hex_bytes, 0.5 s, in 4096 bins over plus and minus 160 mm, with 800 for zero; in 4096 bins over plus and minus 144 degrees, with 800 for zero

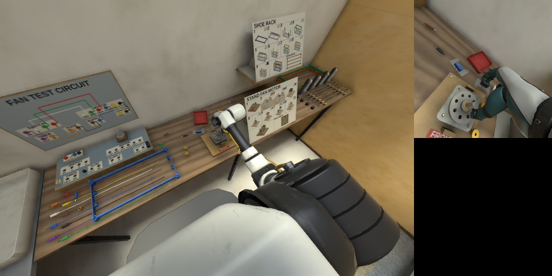R 67 649 541, 0 100 0, -49 0 87, 83, tips 15 -2 124, 24 96 125, 6 96 126, -10 40 66, -21 39 60. Base. Head -29 55. Camera 1553, 0 82 57, 100 0 0

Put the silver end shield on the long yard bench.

8C366586A80080080021D800800800800800800800800800800800800800800800800800800800800
